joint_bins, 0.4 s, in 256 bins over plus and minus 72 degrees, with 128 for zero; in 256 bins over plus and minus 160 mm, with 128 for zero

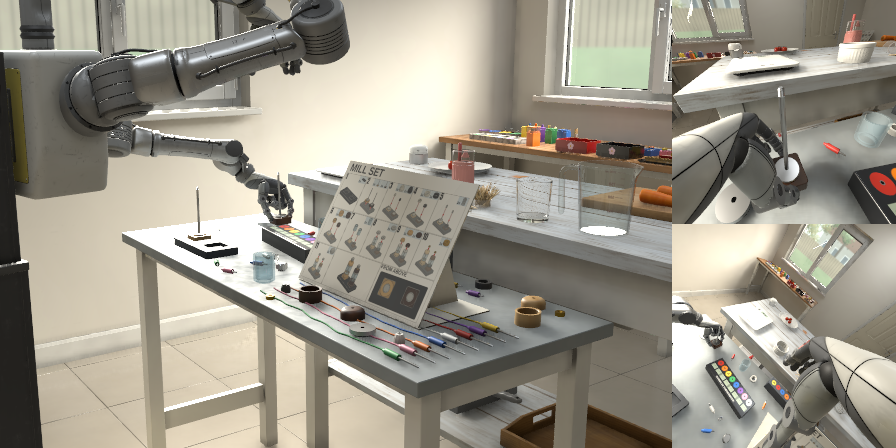R joints 92 62 -45 109 -101 103 -117, 543 -147 475, 0 0 -100, 100 0 0, 104, tips 9 -10 133, 25 112 135, 7 113 135, -11 113 131. L joints 60 32 -56 54 87 -39 16, 833 139 45, -11 -50 -86, -98 22 0, 28, tips 13 -19 134, 18 -79 135, 7 -48 69, -11 -46 61. Torso joints 724. Base. Camera -746 -1566 529, 71 67 -22, 68 -73 0

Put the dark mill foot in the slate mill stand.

128 128 128 128 128 128 128 255 128 128 128 128 128 128 128 128 128 128 128 128 123 138 135 148 141 110 105 34 128 140 132 125 116 133 128 128 128 128 128 128 128 128 128 128
